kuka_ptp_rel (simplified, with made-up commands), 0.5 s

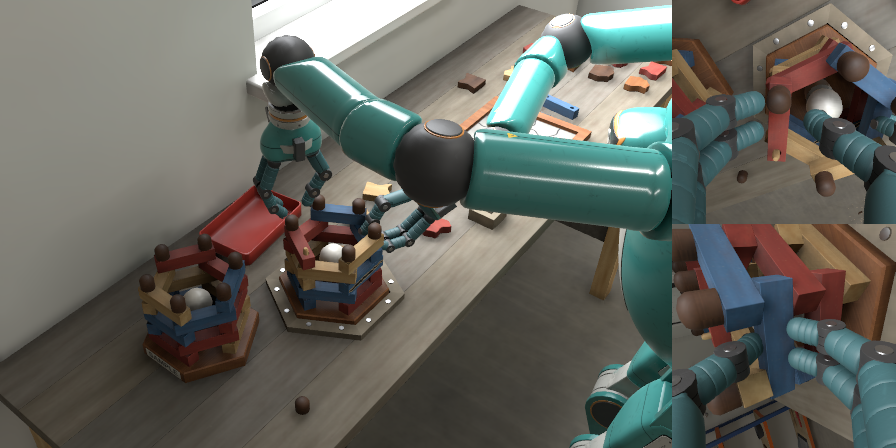R joints 78 24 -83 99 12 -44 -109, 485 177 100, 56 66 -49, -31 -38 -87, 15, tips 0 -22 146, 12 10 144, -12 10 144. L joints 96 53 -80 64 -82 87 -98, 589 251 182, 0 1 -100, -63 -77 -1, 27, tips 0 22 145, 12 -21 147, -12 -22 147. Torso joints 477. Base. Camera 81 1032 924, 37 -67 -65, -88 -48 0

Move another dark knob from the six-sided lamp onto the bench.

R: PTP_REL {A1 0.00, A2 0.02, A3 0.01, A4 0.05, A5 -0.02, A6 -0.04, A7 0.01}
R: GRIP(0.0)
L: PTP_REL {A1 -2.72, A2 -0.90, A3 -0.48, A4 -0.04, A5 -1.19, A6 -2.94, A7 0.09}
L: GRIP(18.6)
L: SET_thumb({thumb_x 0.0, thumb_y -5.1, thumb_z -1.0})
L: SET_index({index_x 0.0, index_y 4.6, index_z -0.9})
L: SET_middle({middle_x 0.0, middle_y 4.9, middle_z -1.1})
